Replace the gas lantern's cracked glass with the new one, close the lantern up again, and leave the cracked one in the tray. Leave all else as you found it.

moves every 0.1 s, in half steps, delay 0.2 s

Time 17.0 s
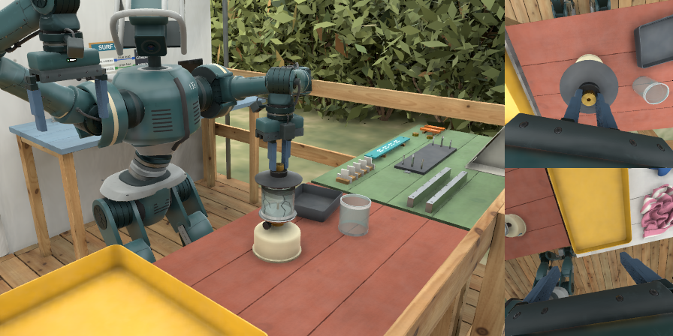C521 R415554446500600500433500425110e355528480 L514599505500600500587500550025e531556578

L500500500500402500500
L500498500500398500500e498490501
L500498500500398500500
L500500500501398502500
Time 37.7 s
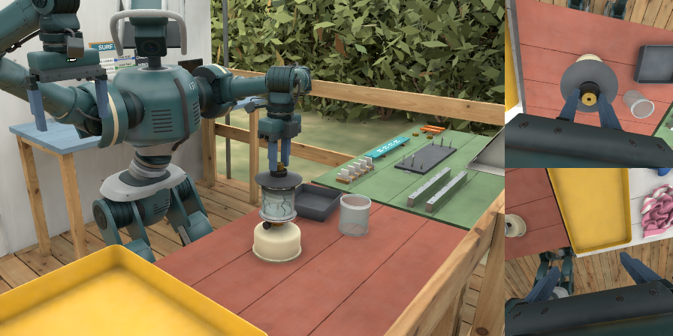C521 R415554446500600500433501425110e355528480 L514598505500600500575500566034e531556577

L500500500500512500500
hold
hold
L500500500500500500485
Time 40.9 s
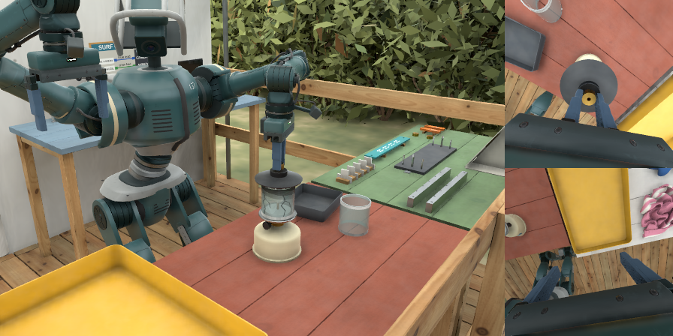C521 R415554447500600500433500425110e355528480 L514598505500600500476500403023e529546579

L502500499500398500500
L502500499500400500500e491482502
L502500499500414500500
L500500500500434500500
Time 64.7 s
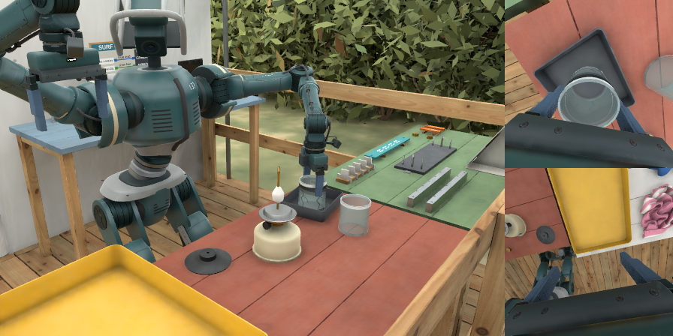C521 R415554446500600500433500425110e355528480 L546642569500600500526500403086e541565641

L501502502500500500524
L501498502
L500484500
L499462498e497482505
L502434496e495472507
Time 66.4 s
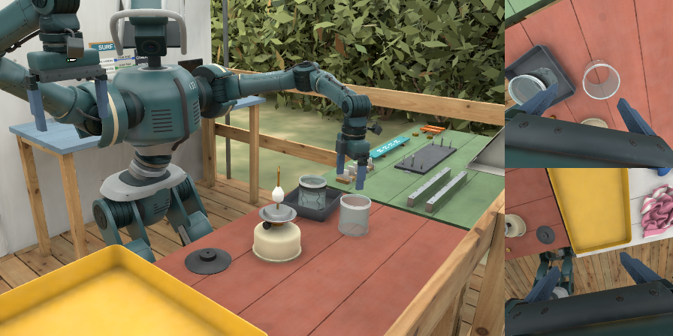C521 R415554446500600500433500425110e355528480 L568622537499600500526501403110e543558609

L508530493
L501518502
hold
hold
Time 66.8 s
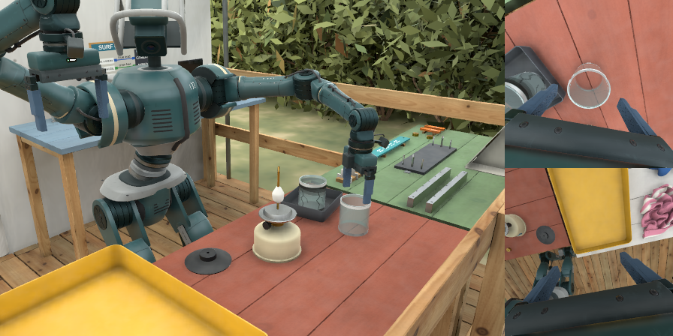C521 R415554446500600500433500425110e355528480 L571630533499600500526500403110e543563602

L500502500
hold
hold
L500516500500500500495
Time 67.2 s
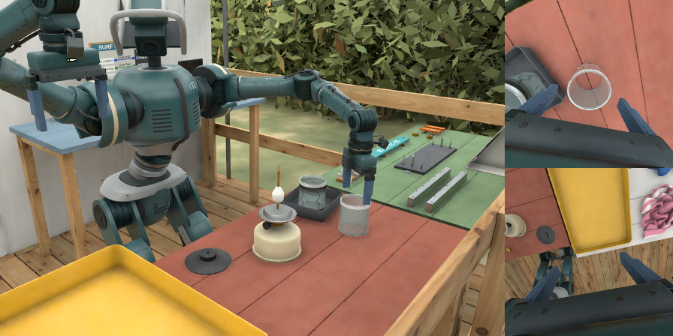C521 R415554446500600500433500425110e355528480 L572630533500600500526500403110e543563602

L500532500
L502544499e499514493
L502548499
L500540500
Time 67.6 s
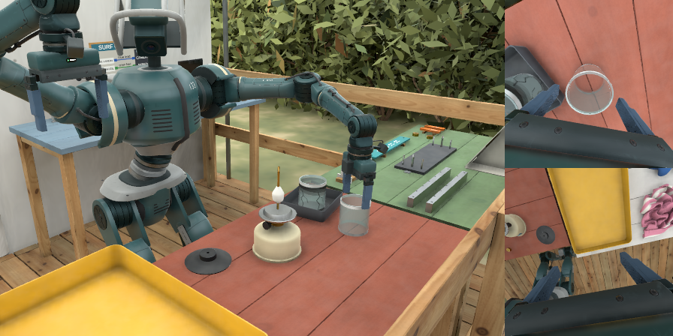C521 R415554446500600500433500425110e355528480 L572635533500600500526500403105e543565602

L500526500
L500512500
hold
hold
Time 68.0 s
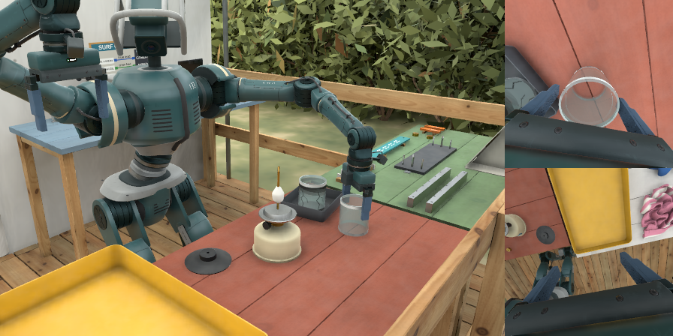C521 R415554446500600500433500425110e355528480 L572643533499600500526500403105e543569600

L500498500500500500496
hold
L500500500500500500496
hold
L500500500500500500496
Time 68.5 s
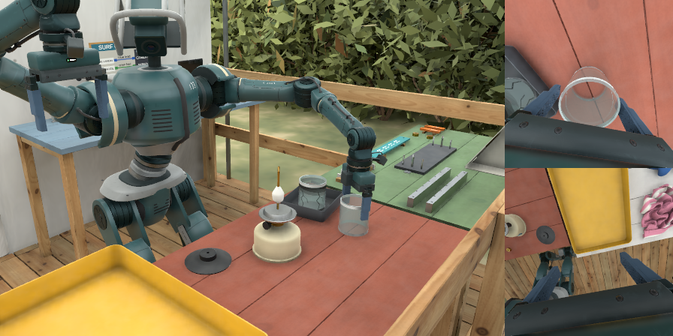C521 R415554446500600500433500425110e355528480 L572643533500600500526500403101e543569600

hold
L500500500500500500496
hold
L500500500500500500496
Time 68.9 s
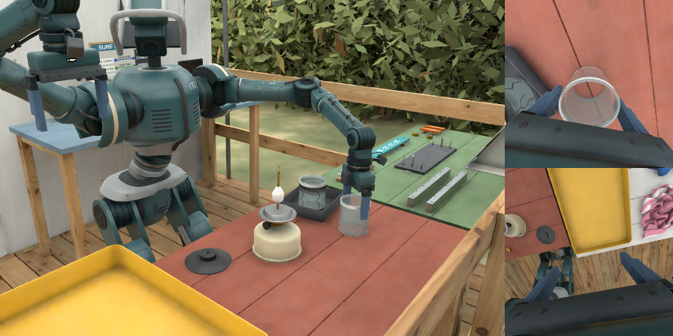C521 R415554446500600500433500425110e355528480 L572643533500600500526500403094e543569600

hold
L500500500500500500496
hold
L500496500
L500480500
L497456497
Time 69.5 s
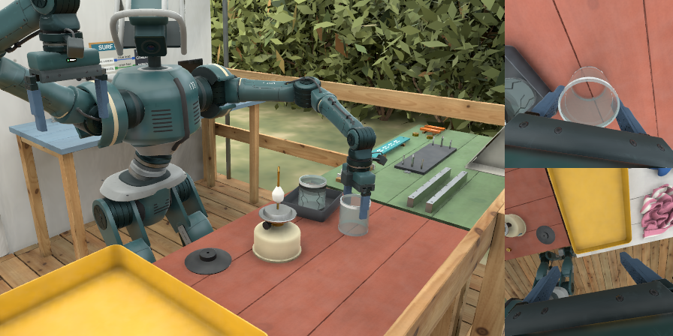C521 R415554446500600500433500425110e355528480 L572643533500600500526500403087e543569600

L485430492
L474410488e497452503
L463406482e493448501
L453410477e490452495
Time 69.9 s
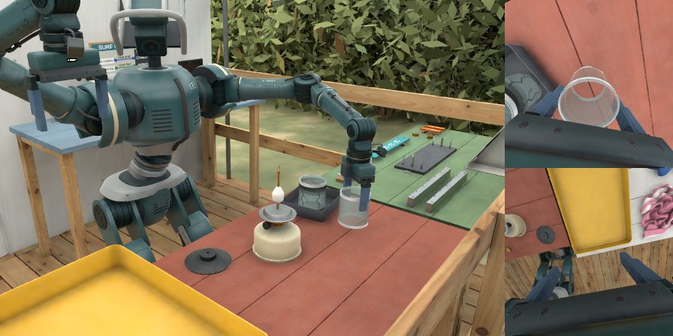C521 R415554446500600500433500425110e355528480 L570634533500600500526500403087e543565601

L448414474
L444416472
L441420472
L440422470
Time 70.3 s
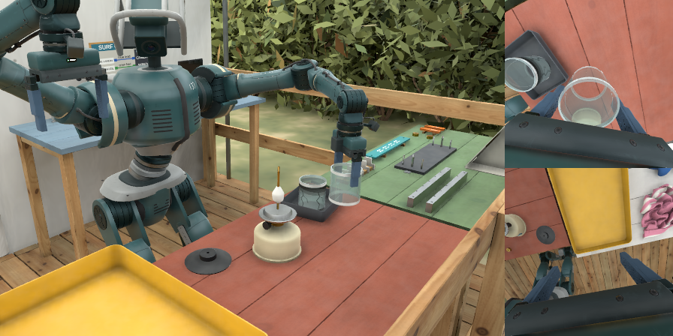C521 R415554446500600500433500425110e355528480 L561614528500600500526500403087e541554601

L437424467e478458474
L434426467e474456470
L433428466
L431430467
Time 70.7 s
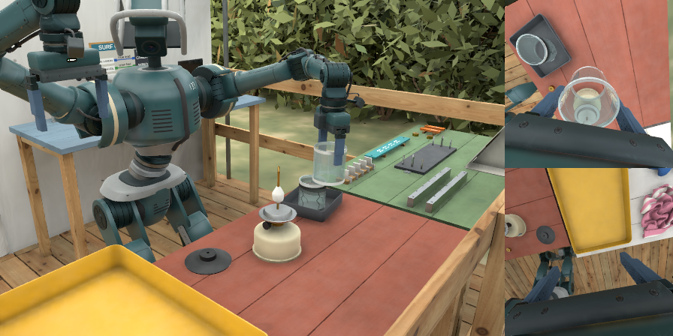C521 R415554446500600500433500425110e355528480 L547596521500600500526500403087e537545596

L429434464
L425440462
L425450462
L429464464e461474462
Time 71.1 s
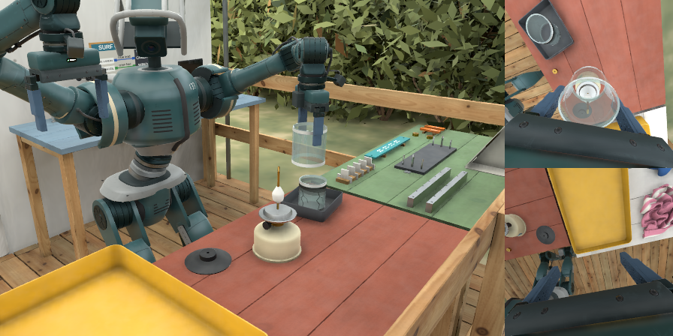C521 R415554446500600500433500425110e355528480 L532581514500600500526500403087e530538588

L445490474
L463514482
L481528490
L495530497
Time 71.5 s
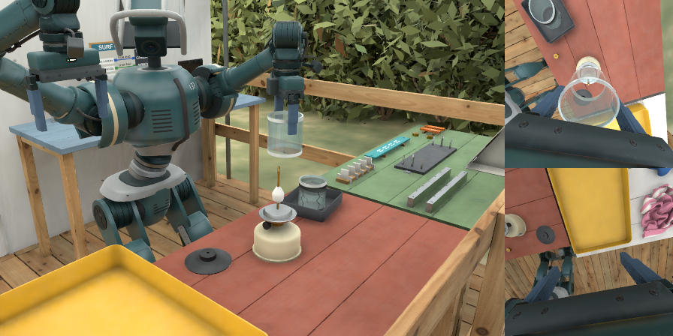C521 R415554446500600500433500425110e355528480 L517574507500600500526500403087e523533580

L501520502
L501506502
hold
hold
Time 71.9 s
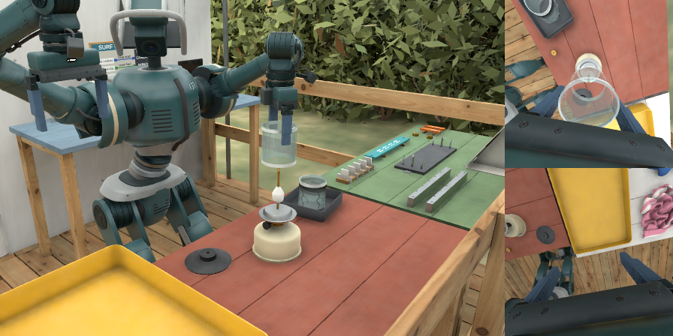C521 R415554446500600500433500425110e355528480 L514579505500600500526500403087e524535580

L500520500
L500544500
L503564500
L503576500e514524501
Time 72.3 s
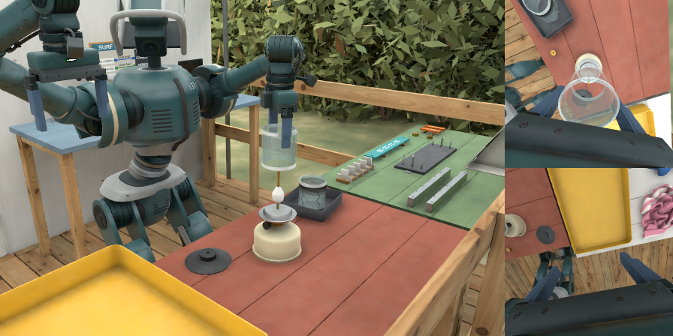C521 R415554446500600500433501425110e355528480 L514584505500600500526500403087e525537580

L500582500
L498580501
L500574500
L500562500
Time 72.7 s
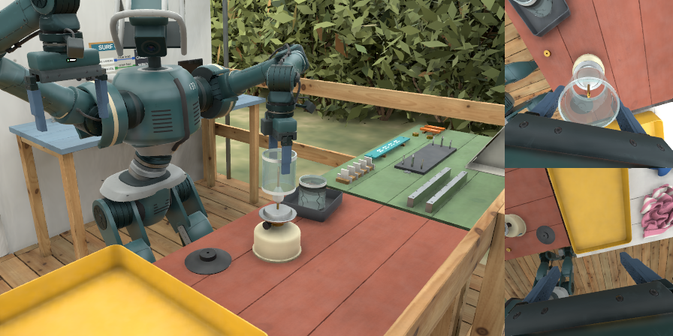C521 R415554446500600500433501425110e355528480 L514600505500600500526500403087e527542580

L500544500
L501528502
L500520500
L500516500
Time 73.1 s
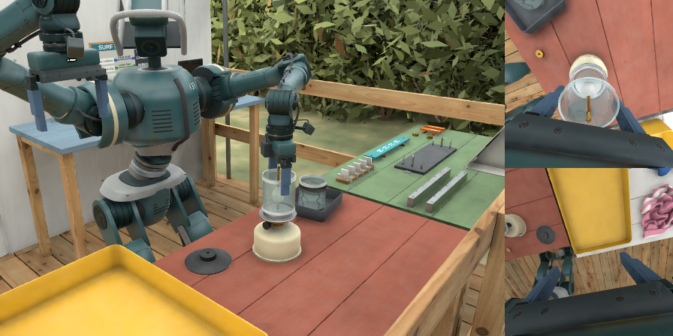C521 R415554446500600500433501425110e355528480 L515612505500600500526500403087e530548579

L500508500
hold
hold
L500502500500500500523
L500498500
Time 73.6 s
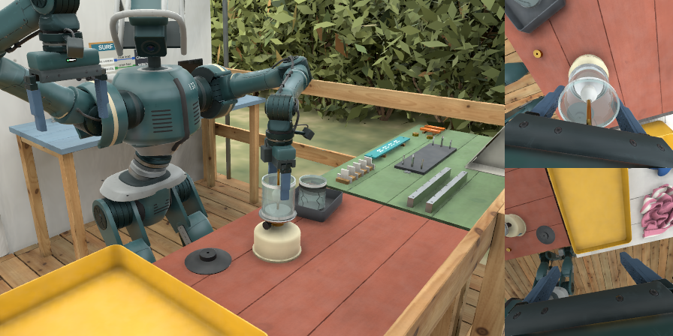C521 R415554446500600500433500425110e355528480 L514615506500600500526500403087e530550579

L500478500
L500458500e493476501
L497448500e490470501
L489452496
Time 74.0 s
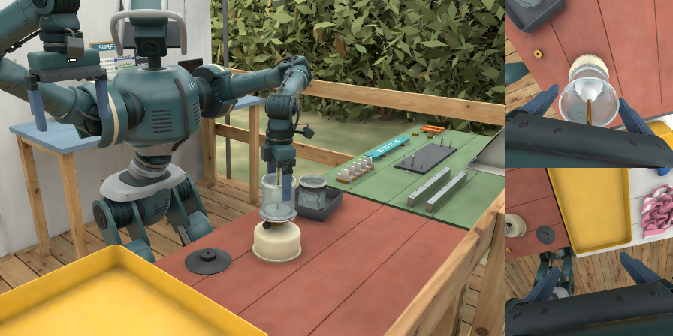C521 R415554446500600500433500425110e355528480 L514613506500600500526500403110e530549579

L467476489500502500500
L445506482
L429532477502504499500
L419550475
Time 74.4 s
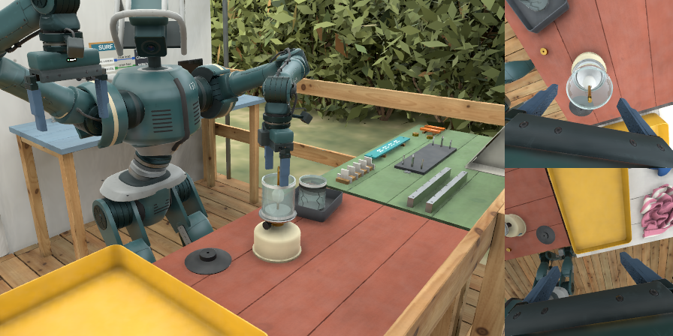C521 R415554447500600500433500425110e355528480 L511604505500600500525500403110e528544578

L417562475500504500500e469522453
L422566475e466524452
L424570476498504501500e465528454
L426572477498504501500
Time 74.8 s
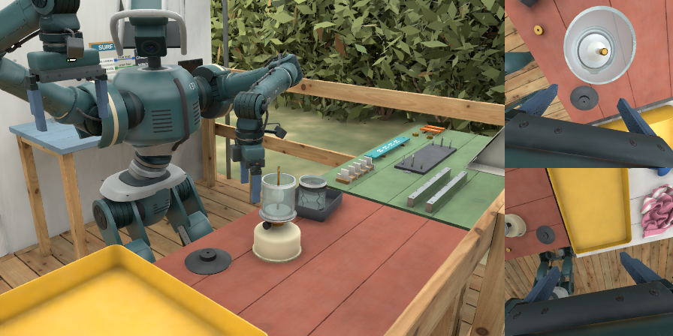C521 R415554446500600500433500425110e355528480 L492616499501600500522500402110e519549566

L431576478500504500500
L436578479500504500500
L449576484500504500500
L464570489
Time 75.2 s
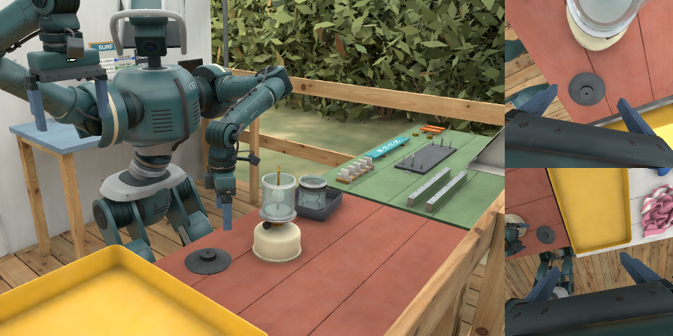C521 R415554446500600500433500425110e355528480 L478630494500600501520500402110e513556558

L481554493498502501500
L495538497e492516494
L498520501
hold
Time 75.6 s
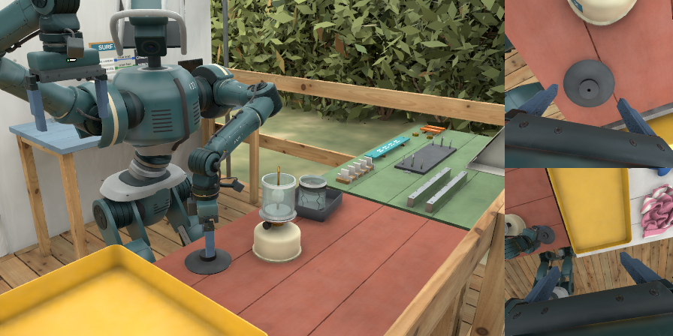C521 R415554446500600500433500425110e355528480 L469646492500600501518501402110e506566552

hold
L502500499
hold
hold
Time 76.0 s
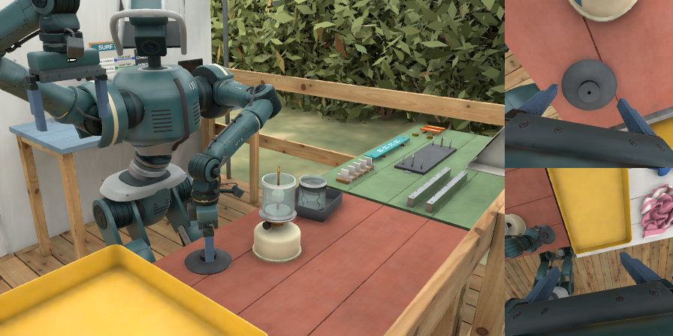C521 R415554446500600500433500425110e355528480 L469648492500600500518500402110e506566552

hold
L500514500500500500460
L502526499499500498460
L502528499499500498460
